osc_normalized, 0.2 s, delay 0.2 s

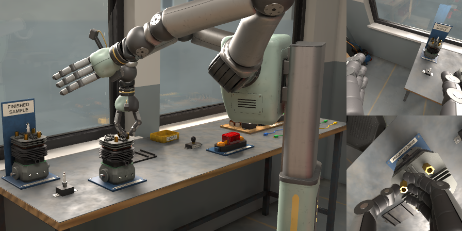R 551 -31 204, 0 0 -100, 86 51 0, 11, tips 0 -15 145, 23 7 145, 0 13 147, -23 9 145. L 470 420 470, 86 -7 -50, -8 -100 0, 126, tips 0 76 145, 23 -74 147, 0 -74 147, -23 -74 147. Base. Camera -253 1536 661, 36 -91 -22, -93 -37 1

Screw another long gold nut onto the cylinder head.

[-0.002, 0.003, 0.000, -0.001, 0.003, 0.661, 0.74, 0.000, -0.021, -0.004, 0.000, 0.018, 0.000, 0.000, 0.024, 0.000, 0.000, 0.018, 0.000, 0.000, 0.000, 0.000, 0.000, 0.000, 0.000, -1.00, 0.000, 0.000, 0.000, 0.000, 0.000, 0.000, 0.000, 0.000, 0.000, 0.000, 0.000, 0.000, 0.000, 0.000, 0.000]
